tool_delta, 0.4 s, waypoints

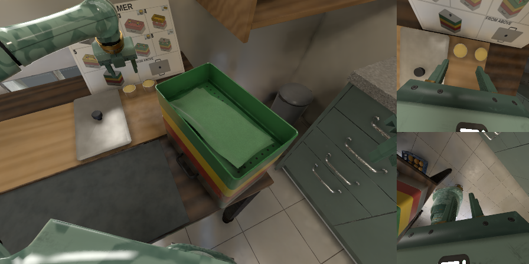R 378 321 162, 0 100 -1, 98 0 -22, 28. L -258 385 529, -12 94 31, 93 1 36, 64. Base. Head 12 55. Camera 1306, 0 82 57, 100 0 0

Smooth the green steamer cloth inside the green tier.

R500500500 L514492596500501501500 B500500500 E501500
